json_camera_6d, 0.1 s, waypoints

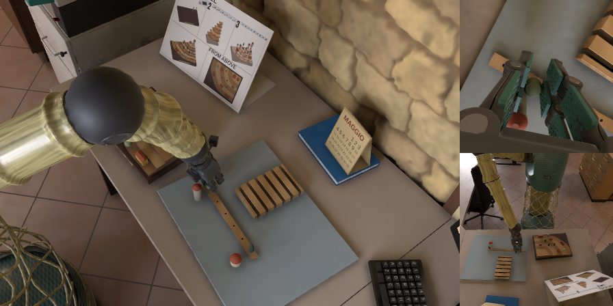R -51 78 1374, 19 42 89, 72 56 -42, 21. Base. Camera 1217, 0 -59 -81
{"arm": {"position": [-0.051, 0.078, 1.374], "rotation": [0.670, -0.716, 0.195, 0.718, 0.558, -0.416], "gripper": 0.021}, "base": [0.000, 0.000, 0.000]}

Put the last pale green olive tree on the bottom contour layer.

{"arm": {"position": [-0.052, 0.073, 1.366], "rotation": [0.671, -0.715, 0.195, 0.717, 0.558, -0.417], "gripper": 0.000}, "base": [0.000, 0.000, -0.001]}
